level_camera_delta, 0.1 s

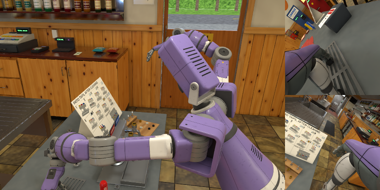R 92 397 1457, -14 99 -1, -93 -12 35, 96, tips 15 -12 123, 21 106 124, 4 106 125, -13 107 122. L -350 772 700, 18 98 -11, 27 6 96, 96, tips 12 15 121, 21 -102 124, 4 -102 124, -13 -118 115. Base. Camera 789, 0 40 92, 100 0 0

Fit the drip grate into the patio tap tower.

R500500500t500500500i500500500r500500500 L500500500500500500491t493483502i500514502m500511501r500499500 B500500500
